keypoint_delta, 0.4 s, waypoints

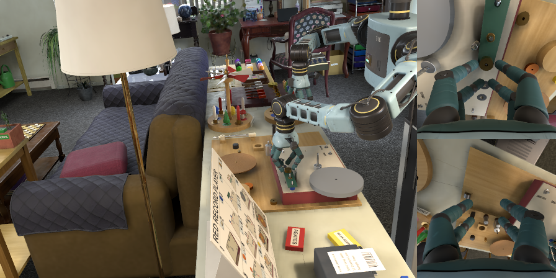R 329 589 1550, 0 100 0, 33 0 -94, 45, tips 18 -30 131, 19 31 131, -19 30 131, -19 -31 131. L 207 674 1197, 1 100 1, -99 1 -15, 26, tips 19 21 131, 19 -21 131, -19 -11 128, -19 10 128. Base. Camera 772, -4 42 91, 100 10 0

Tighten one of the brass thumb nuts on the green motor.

R500500500501500496498500504t500500500i500500500m500500500r500500500 L486500489527500457469500540t500501500i500499500m500491502r500510502 B500500500
